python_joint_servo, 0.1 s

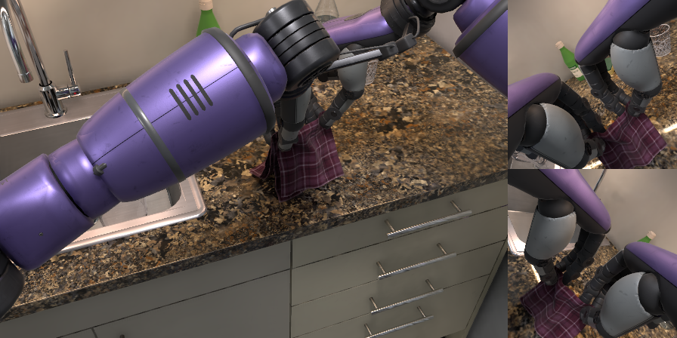R joints 50 15 -35 86 47 -78 -1, 871 -72 123, -1 11 -99, 75 66 6, 0, tips 27 72 215, 41 97 219, 11 97 218, -18 75 98, -39 73 89. L joints 64 16 -68 97 25 -92 77, 828 21 123, 8 -9 -99, -98 -17 -6, 0, tips 27 -70 215, 41 -96 219, 10 -96 217, -17 -75 98, -38 -74 89. Torso joints 588. Camera 113 202 713, 73 -13 -67, -21 -98 -4
right.servo_j([0.877, 0.255, -0.611, 1.498, 0.818, -1.357, -0.020])
right.gripper.move(0.000)
right.move_thumb(0.027, 0.072, 0.215)
right.move_index(0.041, 0.097, 0.219)
right.move_middle(0.011, 0.097, 0.218)
right.move_ring(-0.018, 0.075, 0.098)
right.move_little(-0.039, 0.073, 0.089)
left.servo_j([1.109, 0.288, -1.180, 1.700, 0.435, -1.607, 1.347])
left.gripper.move(0.000)
left.move_thumb(0.027, -0.070, 0.215)
left.move_index(0.041, -0.096, 0.219)
left.move_middle(0.010, -0.096, 0.217)
left.move_ring(-0.017, -0.075, 0.098)
left.move_little(-0.038, -0.074, 0.089)
torso.move(0.588)

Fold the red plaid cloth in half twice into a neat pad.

right.servo_j([0.892, 0.268, -0.597, 1.542, 0.839, -1.399, -0.002])
right.move_thumb(0.028, 0.081, 0.212)
right.move_index(0.040, 0.092, 0.216)
right.move_middle(0.010, 0.092, 0.216)
right.move_little(-0.038, 0.072, 0.090)
left.servo_j([1.145, 0.282, -1.181, 1.731, 0.460, -1.654, 1.355])
left.move_thumb(0.028, -0.081, 0.212)
left.move_index(0.040, -0.089, 0.217)
left.move_middle(0.011, -0.092, 0.215)
left.move_ring(-0.018, -0.074, 0.098)
